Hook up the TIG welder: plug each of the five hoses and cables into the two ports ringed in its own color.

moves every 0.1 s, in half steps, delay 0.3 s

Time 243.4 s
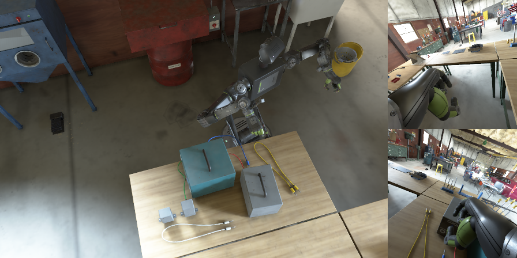C559 R583917485538591483520474405015t517525606i517568607m506544574r490540566l479539559e495923517 L710925566498591458424526559015t517474607i517432608m506457575r490460567l479461559e714918668

B511536511
B509532510
B508528509
B507524507
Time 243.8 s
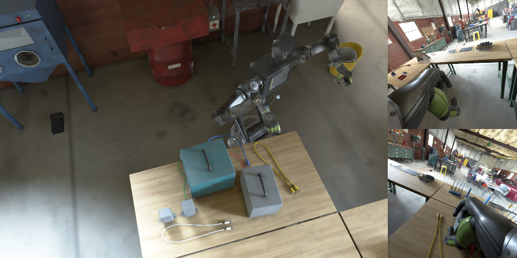C559 R607917491539591485524474406015t517525606i517568607m506544574r490540566l479539559e518924519 L730925577500591458421526556015t517474607i517432608m506457575r490460567l479461559e731918679

B506521506
B505517505
B504513504
B503508503
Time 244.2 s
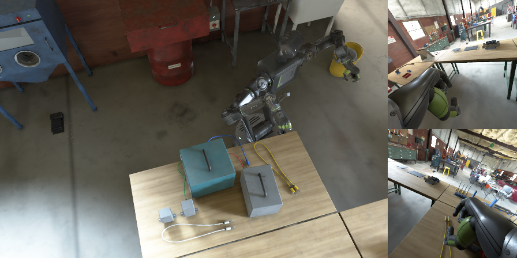C559 R623917495539591486526474407015t517525606i517568607m506544574r490540566l479539559e533923520 L744925584501591458420526554015t517474607i517432608m506457575r490460567l479461559e742918686

B501504502
hold
hold
hold
